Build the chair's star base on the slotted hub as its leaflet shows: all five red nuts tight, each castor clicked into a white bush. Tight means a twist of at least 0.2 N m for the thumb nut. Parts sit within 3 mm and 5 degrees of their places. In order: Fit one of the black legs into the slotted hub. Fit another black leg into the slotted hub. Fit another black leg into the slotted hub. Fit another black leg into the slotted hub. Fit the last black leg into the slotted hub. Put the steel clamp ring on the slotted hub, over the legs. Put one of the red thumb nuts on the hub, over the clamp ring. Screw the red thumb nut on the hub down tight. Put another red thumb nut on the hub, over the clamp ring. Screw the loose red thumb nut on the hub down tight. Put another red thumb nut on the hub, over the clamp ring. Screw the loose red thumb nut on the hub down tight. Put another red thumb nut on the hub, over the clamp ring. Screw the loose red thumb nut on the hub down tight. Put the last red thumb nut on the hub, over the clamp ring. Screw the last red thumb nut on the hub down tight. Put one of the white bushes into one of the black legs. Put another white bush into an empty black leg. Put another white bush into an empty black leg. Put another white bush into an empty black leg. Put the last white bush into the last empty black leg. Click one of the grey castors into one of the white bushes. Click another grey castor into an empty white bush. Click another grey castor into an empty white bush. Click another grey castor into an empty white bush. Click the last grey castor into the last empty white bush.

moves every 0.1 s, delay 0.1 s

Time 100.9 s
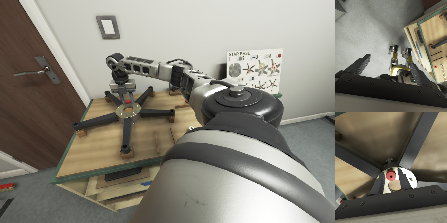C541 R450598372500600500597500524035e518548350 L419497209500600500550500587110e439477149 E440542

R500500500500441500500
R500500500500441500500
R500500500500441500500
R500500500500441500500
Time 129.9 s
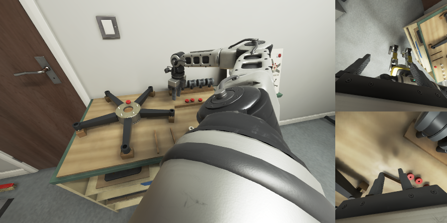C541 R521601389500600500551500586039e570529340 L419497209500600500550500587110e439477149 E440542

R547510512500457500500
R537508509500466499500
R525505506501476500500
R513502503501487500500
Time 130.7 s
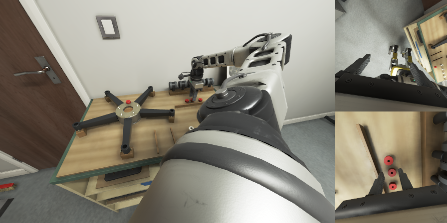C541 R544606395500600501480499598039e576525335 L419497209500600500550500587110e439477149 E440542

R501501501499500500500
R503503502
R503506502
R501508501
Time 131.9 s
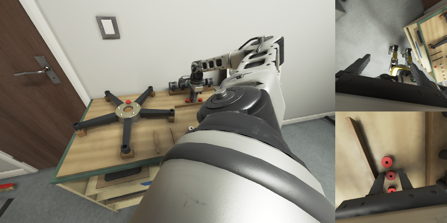C541 R545611395500600500480500598039e574527337 L419497209500600500550500587110e439477149 E440542

hold
hold
hold
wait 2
R499490500
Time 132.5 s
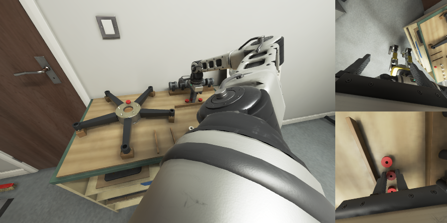C541 R545611395500600500480500598025e574527337 L419497209500600500550500587110e439477149 E440542

R496479499500498500500
R484468495500489500500
R470462490500480500500
R460461487500472500500
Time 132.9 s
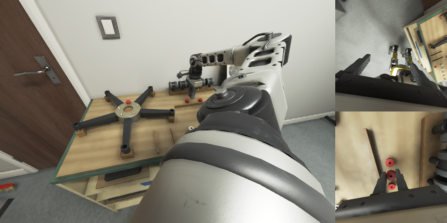C541 R538599393500600500465500594025e576524335 L419497209500600500550500587110e439476149 E440542

R454463485499467500500
R449470483499460500500
R446477482500454500500
R445486482500450500500
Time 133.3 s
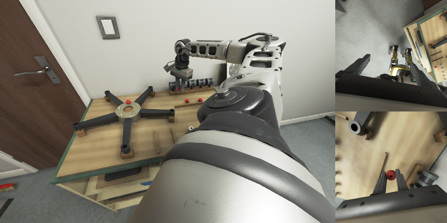C541 R516585386500600500418500557025e571528339 L419497209500600500550500587110e439476149 E440542

R445493482500447500500
R444500482500446500500
R443504482500447500500e461521517
R443508482500449500500
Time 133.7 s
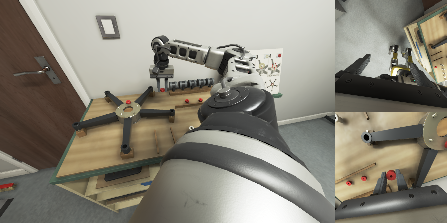C541 R491584378500600500402500480025e556538347 L419497209500600500550500587110e439476149 E440542

R443512482500451500500 L500500500
R445516482500456500500
R449516484500462501500
R461513487500472501500
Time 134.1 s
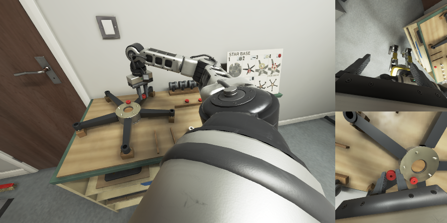C541 R467590371500600500436500423025e536546350 L419497209500600500550500587110e439477149 E440542

R475509492500483500500
R488505496500492500500
hold
hold
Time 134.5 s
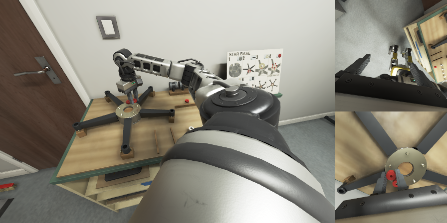C541 R460593368501600500449500414025e529548350 L419497209500600500550500587110e439477149 E440542

hold
hold
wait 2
R503501498
R506501496
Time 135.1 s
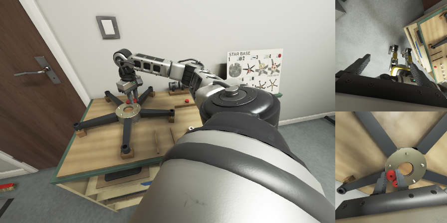C541 R461593368500600500449500414025e530548350 L419497209500600500550500587110e439477149 E440542

R508501496
R508502496
R504503497
R501504499
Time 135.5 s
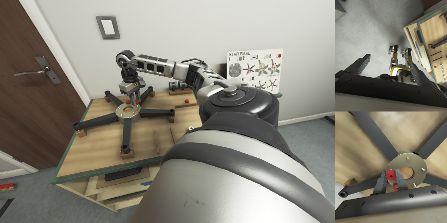C541 R464594366500600500449500414025e533548350 L419497209500600500550500587110e439477149 E440542

R500505500
R500505501
R500503501
R500502500
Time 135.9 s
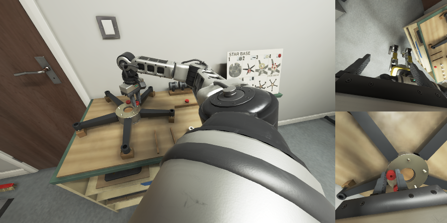C541 R464596366500600500449500414025e533548350 L419497209500600500550500587110e439477149 E440542

hold
hold
hold
R500503500500524500500
R500505500500549500500
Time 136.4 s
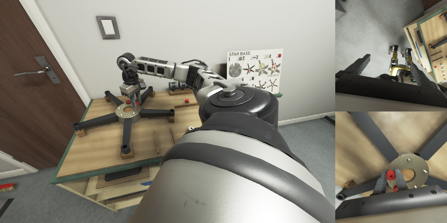C541 R464596366500600500449500414025e533548350 L419497209500600500550500587110e439477149 E440542

R500503500500558500500
R500501500500559501500
R500501500500559500500
R500501500500559500500
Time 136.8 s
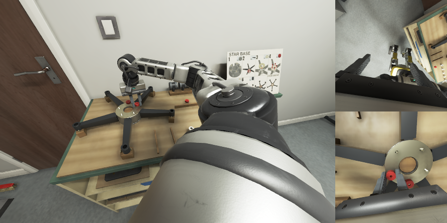C541 R464597366500600500401500488025e533550350 L419497209500600500550500587110e439477149 E440542

R500501500500559500500
R500501500500559500500
R500501500500558500500
R500501500500558500500
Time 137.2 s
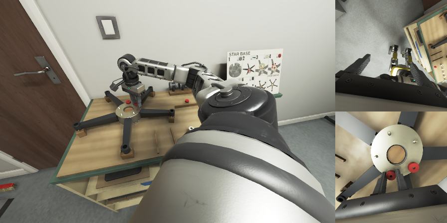C541 R464597366500600500421500562025e533551350 L419497209500600500550500587110e439477149 E440542

R500501500500559500500
R500501500500559500500
R500501500500559500500
R500501500500559500500e501500500
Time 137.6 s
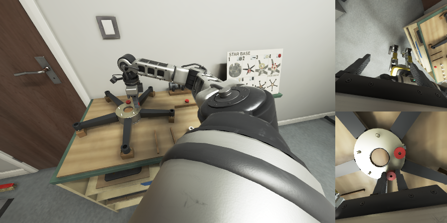C541 R464597366500600500498500600025e533552349 L419497209500600500550500587110e439477149 E440542

R500501500500558500500
R500501500500558500500
R500501500500559500500
R500501500500559500500
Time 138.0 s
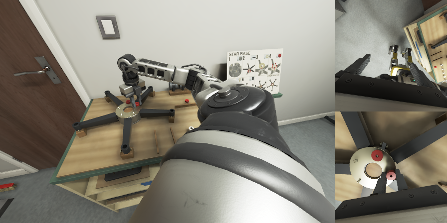C541 R464597366500600500583500556025e533553349 L419497209500600500550500587110e439477149 E440542

R500501500500559500500
R500501500500559500500
R500501500500559500500
R500501500500558500500
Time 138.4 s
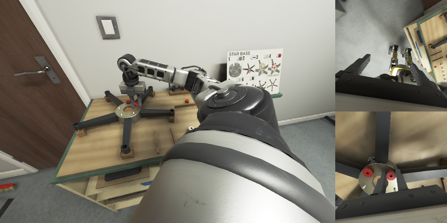C541 R464597367500600500596500470025e533554349 L419497209500600500550500587110e439477149 E440542

R500501500500558500500
R500501500500555500500
R500501500500534500500
R500501500500508500510
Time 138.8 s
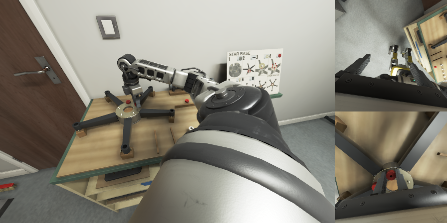C541 R464597366500600500550500413025e532556348 L419497209500600500550500587110e439477149 E440542

R500501500500477500500
R500501500500453500500
R500500500500443500500
R499500500500441500500
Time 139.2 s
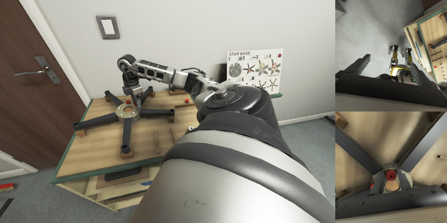C541 R464598366501600500578500437035e533555349 L419497209500600500550500587110e439476149 E440542

R499500500500441501500
R500500500500441500500
R500500500500441500500
R500500500500441500500
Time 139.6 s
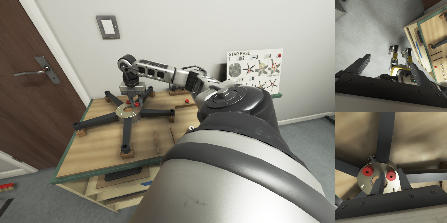C541 R464598366500600500599500510035e533554349 L420497209500600500550500587110e439476149 E440542

R500500501500441500500
R500500500500441500500
R500500500500441500500
R500500500500440500500
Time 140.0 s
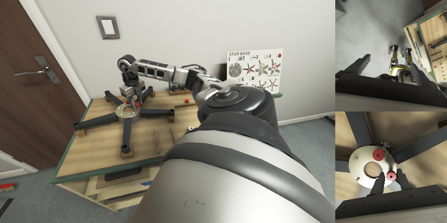C541 R464598366500600500545500589035e533552349 L419497209500600500550500587110e439476149 E440542

R500499500500441500500
R500500500500441500500
R500500500500441500500
R500500500500441500500
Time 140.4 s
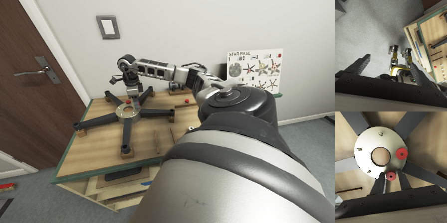C541 R464598366500600500458500591035e533551350 L419497209500600500550500587110e439476149 E440542

R500500500500441500500
R500500500500441500500
R500500500500441500500
R500500500500441500500
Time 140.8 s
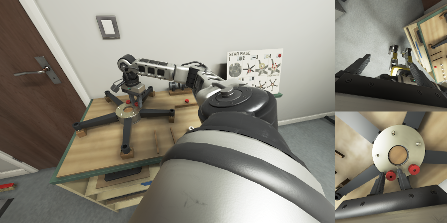C541 R464598366500600500406500535035e534550350 L419497209500600500550500587110e439476149 E440542

R500500500500441500500
R500500500500441500500
R500500500500441500500
R500500500500445500500
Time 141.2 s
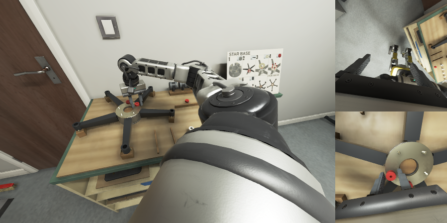C541 R464598366500600500421500439035e534549350 L419497209500600500550500587110e439476149 E440542

R500500501500465500500
hold
R500500500
hold
